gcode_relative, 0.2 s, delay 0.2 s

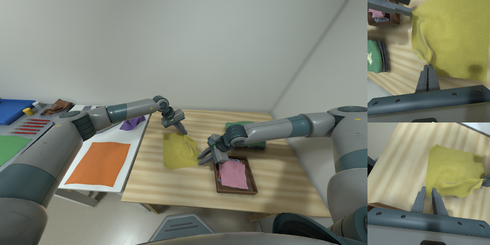R 425 -133 39, 7 46 -88, 100 1 8, 20. L 617 -71 47, -7 -47 -88, -5 88 -47, 2. Base. Camera 136 -10 658, 68 -8 -73, -11 -99 0

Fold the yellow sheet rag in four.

T1 G91 G1 X-0.7 Y-3.2 Z13.3 A-2.3 B0.8 C-2.9 S20.4
T2 G91 G1 X0.0 Y0.0 Z0.0 A0.0 B0.0 C0.0 S3.1
